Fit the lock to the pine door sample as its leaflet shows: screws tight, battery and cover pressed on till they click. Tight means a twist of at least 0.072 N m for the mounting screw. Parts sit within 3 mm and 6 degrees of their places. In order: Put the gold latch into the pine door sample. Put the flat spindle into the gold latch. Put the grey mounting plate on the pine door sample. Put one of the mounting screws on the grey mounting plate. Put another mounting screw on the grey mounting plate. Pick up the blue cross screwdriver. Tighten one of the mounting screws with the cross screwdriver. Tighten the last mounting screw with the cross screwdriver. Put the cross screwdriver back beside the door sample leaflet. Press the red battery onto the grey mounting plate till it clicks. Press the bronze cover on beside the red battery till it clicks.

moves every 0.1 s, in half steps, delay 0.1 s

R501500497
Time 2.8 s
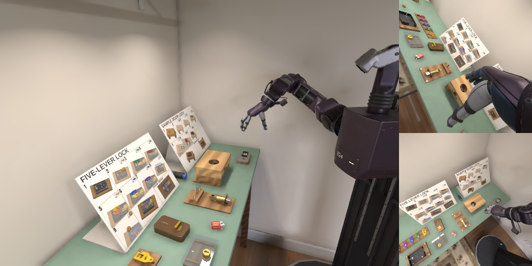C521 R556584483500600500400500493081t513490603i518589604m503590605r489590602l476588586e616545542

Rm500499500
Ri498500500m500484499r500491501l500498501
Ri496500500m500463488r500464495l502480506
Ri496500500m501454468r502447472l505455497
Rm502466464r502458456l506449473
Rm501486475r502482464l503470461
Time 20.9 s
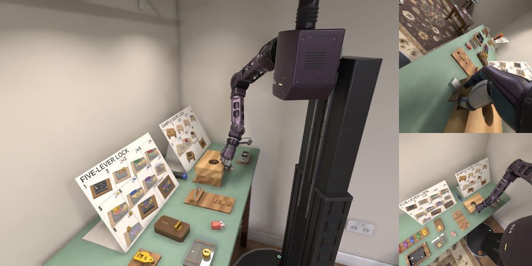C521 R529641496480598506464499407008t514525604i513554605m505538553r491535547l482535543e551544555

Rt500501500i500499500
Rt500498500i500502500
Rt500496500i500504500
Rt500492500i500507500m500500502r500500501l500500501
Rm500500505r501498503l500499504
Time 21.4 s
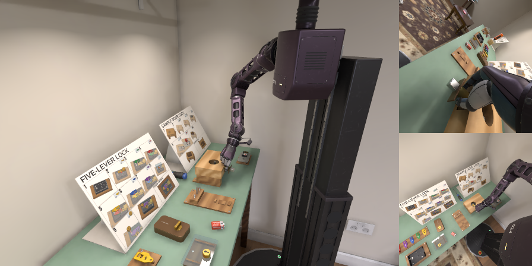C521 R529641496480598506464499407015t513520605i513559605m505538553r491535547l482535543e551544555

Ri500503500r500499505
Rm500500505r500499503l500499502
R499490498r500500502l501498503
R501474497m500500503r500500502l501499503
R508466494499498498500t500501500i500499500m500499504e490472511
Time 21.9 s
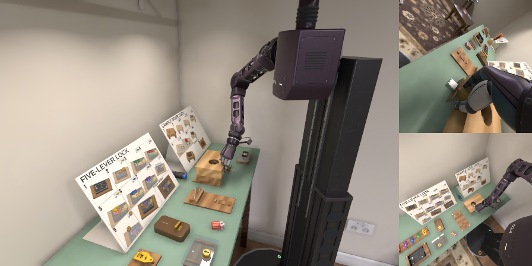C521 R529638496480598506464499407021t513516605i513562605m505537560r492534552l482532548e550543556

R520468491499498494500m500499503r500500502
R529480485498498490500m500500501r500500502l500500501
R530494485498498490500t499500500
R523500488499498492500
Rr500500501
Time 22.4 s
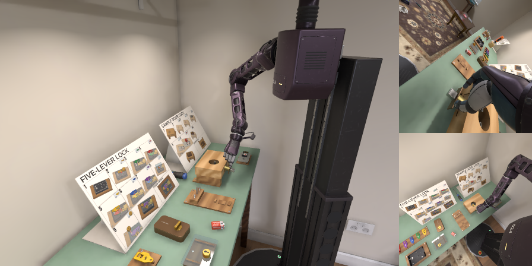C521 R536634494487599505465500406020t513517605i513562605m505537562r492534555l482532550e549539557

hold
hold
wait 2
R500518496
R500534496
R502538495
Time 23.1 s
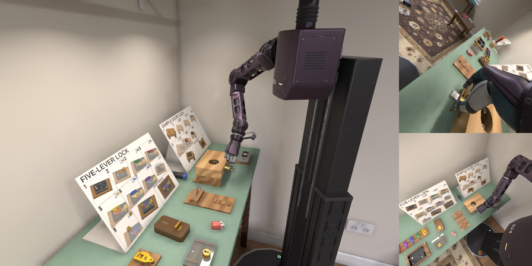C521 R536637493487599504466500406020t512517605i513562605m505537562r492534556l482532550e549542555

R500532496
R500520496
hold
hold
Rt500505500i499496500
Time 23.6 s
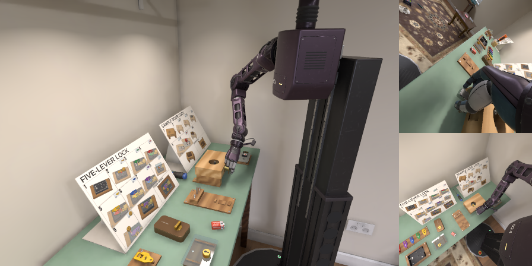C521 R536642493487599504466500406020t512517605i513562605m505537562r492534556l482532550e550546553

hold
Rt500505500i500495500
Rt500505500i500495500
Rt500505500i500495500
Rt500504500i500495500
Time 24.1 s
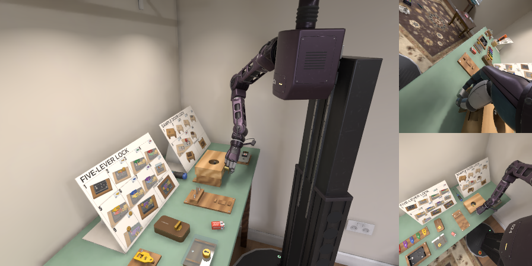C521 R536642493487599504466500406009t513524605i513555605m505537562r492534556l482532550e550546553

Rt500505500i501495500
Rt500502499i500498499
R499500498t501507498i501494498m500500499r500500499
Rt501512496i502489496m500500497r500500497l501500498
Rt501514496i502487496
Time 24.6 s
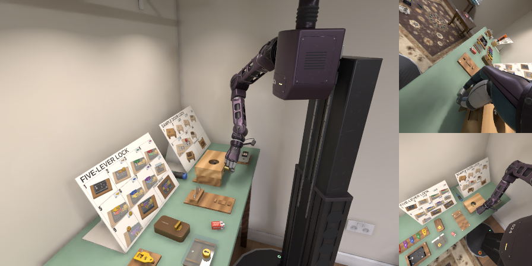C521 R536642493487599504465500406006t513526604i513552605m505537561r492534554l482532549e550546554

Rm500500497l501500498
Rt501513496m500500497r500500498l501500498
Rr500500498
Rm500500497r500500498l500500498
hold
R498496501m500500498r500500498l500500498
R496492502m500500498r500500498
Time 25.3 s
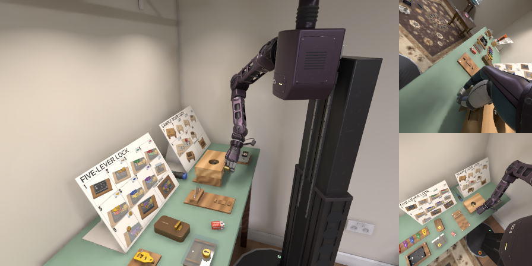C521 R536642493487599504466500406006t513527604i513552605m505537555r492534551l483533545e550545554

R494488502
R494490502
R493494503m500501499r500501499l500501499
R490498502
R488500503
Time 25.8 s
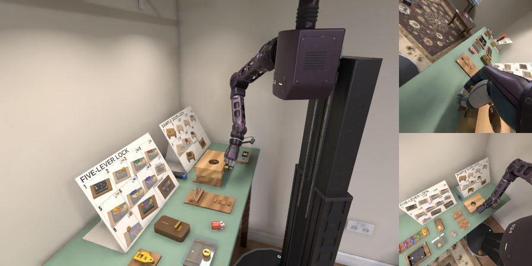C521 R534640494487599504466500406006t513527604i513552605m505538553r492534548l482533544e549544555

R488500503
R488498503r499501499l500501500
R488498503
R489498500
R489500500
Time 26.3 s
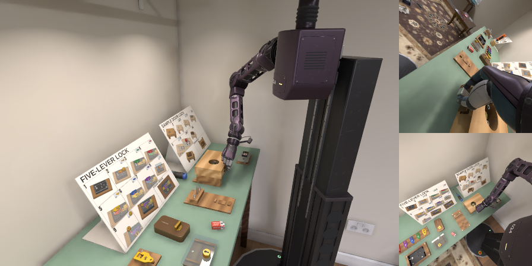C521 R531640495487599504466500406006t513527604i513552605m505538553r491535548l482534543e549543555

R490500502
R488498503
R488498503
R501498497
hold
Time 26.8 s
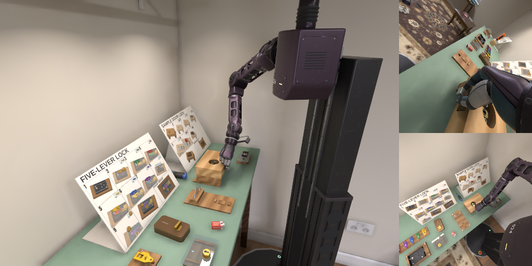C521 R529640496487599504466500406006t514526604i513552605m505538553r491535547l482534543e548543555

hold
hold
hold
hold
hold
R499500498498500501500
